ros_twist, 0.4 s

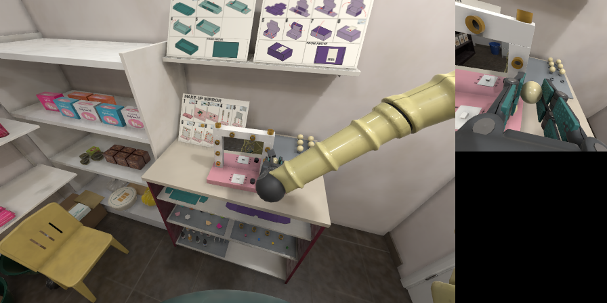R 684 -157 183, 89 -24 -38, -28 -96 -5, 32. Base. Camera 136 4 676, 78 4 -63, 5 -100 0

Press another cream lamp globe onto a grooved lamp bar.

twist: {linear: {x: 0.021, y: 0.065, z: 0.026}, angular: {x: -0.24, y: -0.57, z: 0.19}}
gripper: {position: 0.000}
cmd_vel: {linear: {x: 0.000, y: 0.000}, angular: {z: 0.000}}
